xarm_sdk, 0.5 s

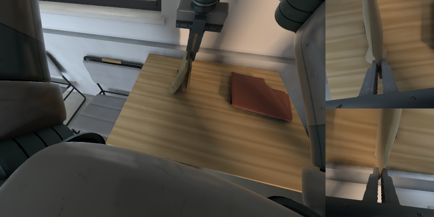R 770 48 236, 14 1 -99, -6 100 0, 7. L 540 34 236, 20 1 -98, 5 -100 0, 10. Base. Camera 121 21 501, 49 15 -86, 30 -95 0
right.set_servo_cartesian([769.6, 48.1, 235.9, -179.9, 8.3, -176.5])
right.set_gripper_position(49)
left.set_servo_cartesian([539.8, 34.0, 235.7, 179.9, -11.5, 3.0])
left.set_gripper_position(67)
base.move(0.0, 0.0, 0.0)

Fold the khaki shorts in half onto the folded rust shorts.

right.set_servo_cartesian([751.4, 26.9, 277.0, -179.9, 8.2, -180.1])
right.set_gripper_position(45)
left.set_servo_cartesian([521.9, 27.8, 278.3, 179.8, -11.4, -0.5])
left.set_gripper_position(39)
base.move(-0.2, -0.1, 0.0)
